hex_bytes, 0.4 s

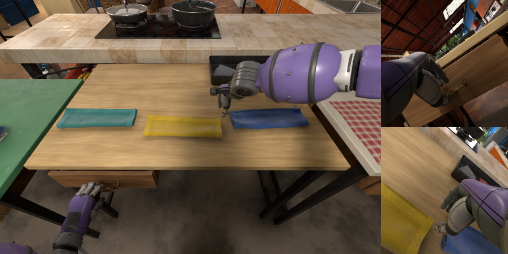R 123 432 469, 0 100 0, -4 0 100, 32, tips 15 23 125, 21 71 125, 4 70 125, -12 71 122. L -302 575 203, 0 70 72, 0 72 -70, 27, tips 15 -26 125, 21 -68 125, 4 -68 125, -12 -68 122. Base. Head 0 49. Camera 1306, 0 75 66, 100 0 0

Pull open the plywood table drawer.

800800800800800800A8C800800800800800800800800800800800800801801882800800800B87800800800800800800800800800800800800800800800800800
